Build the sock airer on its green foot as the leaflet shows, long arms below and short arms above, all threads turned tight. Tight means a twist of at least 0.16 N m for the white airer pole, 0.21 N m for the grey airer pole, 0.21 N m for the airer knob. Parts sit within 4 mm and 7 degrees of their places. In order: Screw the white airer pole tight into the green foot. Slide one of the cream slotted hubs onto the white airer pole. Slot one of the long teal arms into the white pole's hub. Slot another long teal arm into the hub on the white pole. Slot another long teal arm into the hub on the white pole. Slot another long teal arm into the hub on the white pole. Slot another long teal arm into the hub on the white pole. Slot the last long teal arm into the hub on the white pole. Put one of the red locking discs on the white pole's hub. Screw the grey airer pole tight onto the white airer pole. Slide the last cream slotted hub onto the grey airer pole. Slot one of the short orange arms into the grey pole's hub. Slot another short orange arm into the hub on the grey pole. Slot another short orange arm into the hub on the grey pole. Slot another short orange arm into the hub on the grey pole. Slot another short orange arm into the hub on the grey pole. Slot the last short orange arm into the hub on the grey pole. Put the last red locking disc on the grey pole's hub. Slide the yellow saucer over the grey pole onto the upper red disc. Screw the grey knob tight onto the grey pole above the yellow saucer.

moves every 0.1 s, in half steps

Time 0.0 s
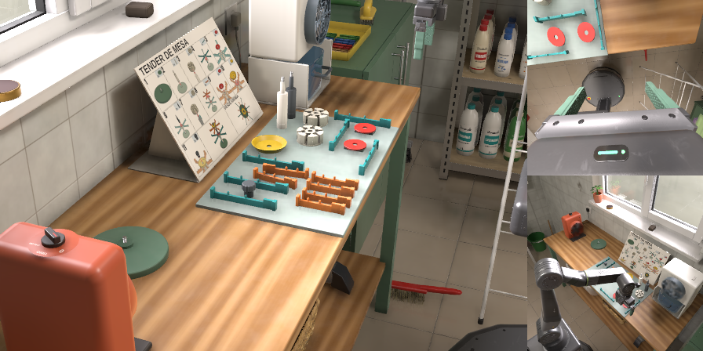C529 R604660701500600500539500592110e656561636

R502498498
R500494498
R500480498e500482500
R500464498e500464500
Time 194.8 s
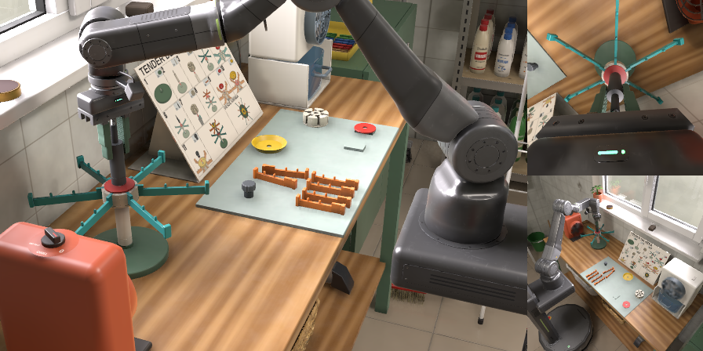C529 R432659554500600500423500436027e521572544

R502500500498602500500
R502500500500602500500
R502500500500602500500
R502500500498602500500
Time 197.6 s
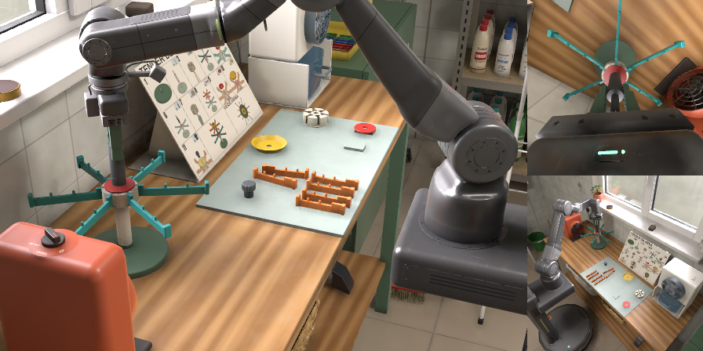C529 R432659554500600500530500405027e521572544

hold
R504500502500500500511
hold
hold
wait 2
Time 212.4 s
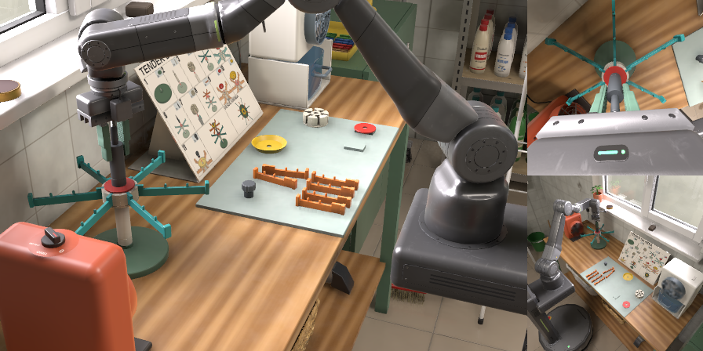C529 R432660554500600500580500560027e520573544

R504500500500602500500
R504500500500602500500
R504500500500602500500
R504500500500602500500
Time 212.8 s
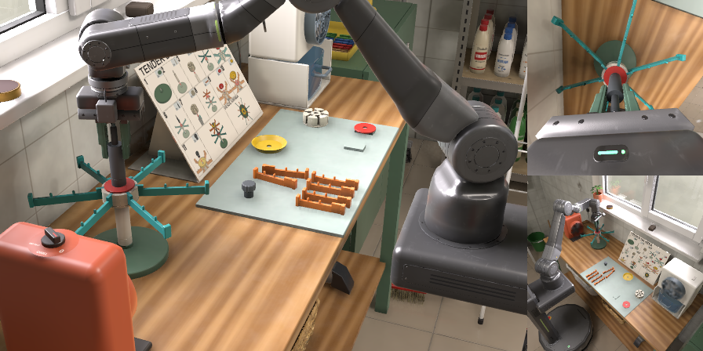C529 R432660554500600500599500487027e520572544

R504500500500602500500
R502500500500602500500
R502500500500602500500
R502500502500602500500
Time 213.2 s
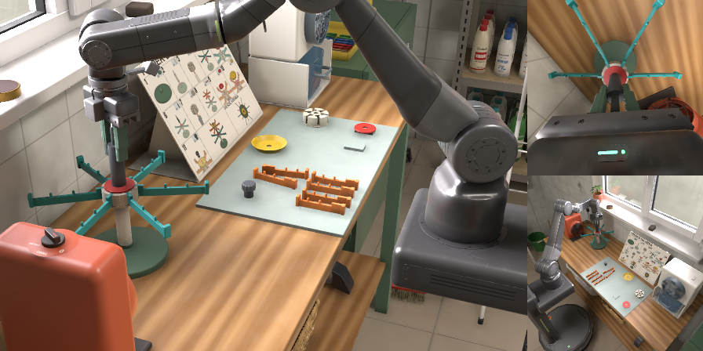C529 R432660554500600500562500421027e520572544

R502500502500578500500
R502500500500538500500
hold
hold
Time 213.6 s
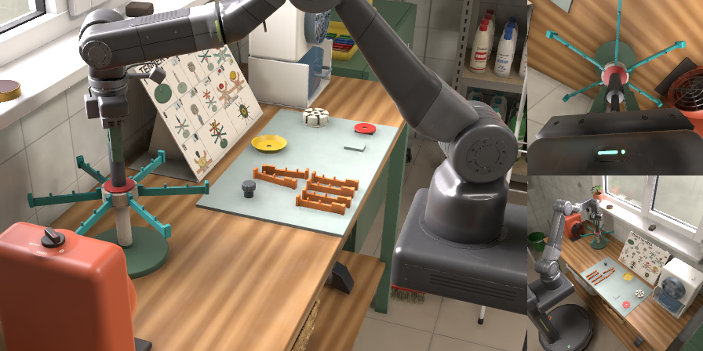C529 R432660554500600500530500405027e520572544

R502500502500498500511
hold
hold
hold
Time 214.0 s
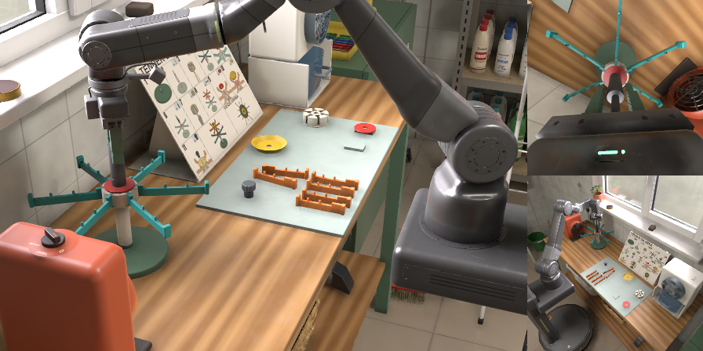C529 R432660554500600500530500405038e520573544

R502498500500492500500
R504496500500458500500
R504496500500420500500
R502498502500400502500
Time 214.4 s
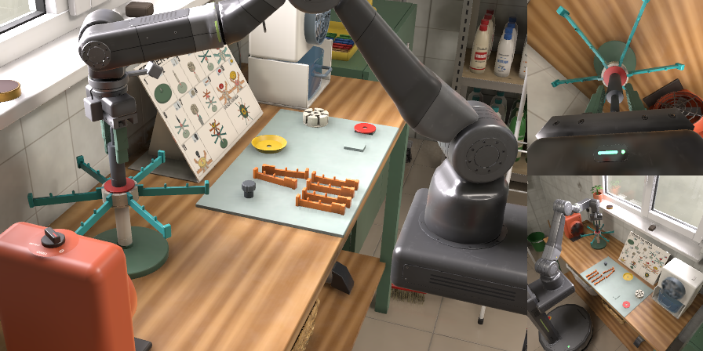C529 R432660554500600500566500425038e520573544

R502498502500398502500
R504498502500398500500
R504498500500398500500
R502498500500398500500
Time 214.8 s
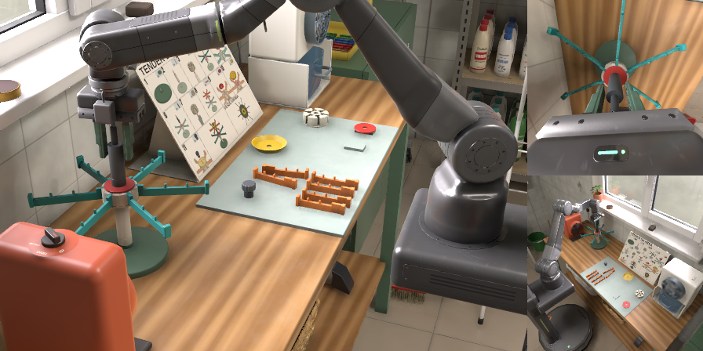C529 R432660554500600500600500492038e520572544

R502498502500398500500
R502498502500398500500
R504498502500398500500
R504498500500398500500
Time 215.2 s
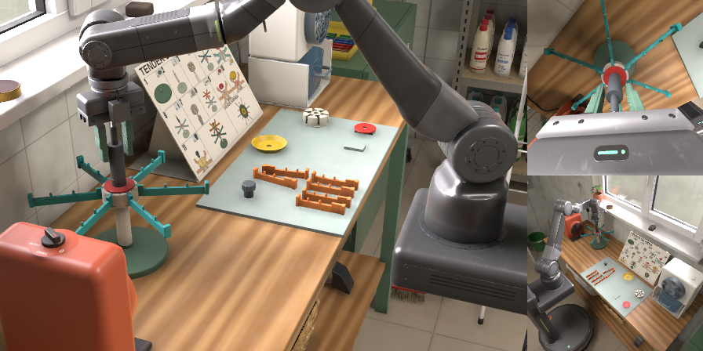C529 R432660554500600500577500564038e520572544

R502498500500398500500
R502498500500398500500
R502498502500398500500
R502498502500398500500
